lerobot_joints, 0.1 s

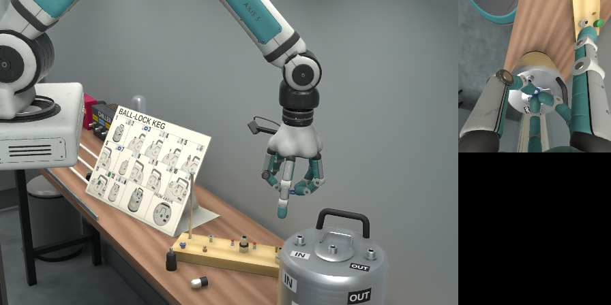R joints 11 35 104 0 41 -2, 580 -96 335, -1 0 -100, 99 -14 -1, 11, tips 0 -12 133, 98 -32 141, 8 12 133, -8 12 133, -93 -31 143. Torso joints 872. Base. Camera 252 -1190 859, 17 92 -36, 99 -17 2
{"j1.pos": 10.6, "j2.pos": 35.0, "j3.pos": 103.9, "j4.pos": 0.0, "j5.pos": 41.5, "j6.pos": -2.5, "grip.pos": 7, "thumb_x.pos": 0.0, "thumb_y.pos": -12.2, "thumb_z.pos": 133.1, "index_x.pos": 98.0, "index_y.pos": -31.9, "index_z.pos": 141.2, "middle_x.pos": 8.1, "middle_y.pos": 12.3, "middle_z.pos": 133.0, "ring_x.pos": -7.5, "ring_y.pos": 11.8, "ring_z.pos": 132.8, "little_x.pos": -93.4, "little_y.pos": -30.7, "little_z.pos": 142.6, "t1.pos": 872.3, "forward.pos": 0.0, "left.pos": 0.0, "turn_left.pos": 0.0}

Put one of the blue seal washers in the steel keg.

{"j1.pos": 12.7, "j2.pos": 36.4, "j3.pos": 101.8, "j4.pos": 0.1, "j5.pos": 41.8, "j6.pos": 0.4, "grip.pos": 0, "thumb_x.pos": 0.0, "thumb_y.pos": -8.4, "thumb_z.pos": 130.2, "index_x.pos": 101.2, "index_y.pos": -33.1, "index_z.pos": 139.1, "middle_x.pos": 5.6, "middle_y.pos": 9.9, "middle_z.pos": 130.9, "ring_x.pos": -4.4, "ring_y.pos": 9.4, "ring_z.pos": 130.1, "little_x.pos": -93.9, "little_y.pos": -30.8, "little_z.pos": 142.0, "t1.pos": 872.3, "forward.pos": 0.0, "left.pos": 0.0, "turn_left.pos": 0.0}
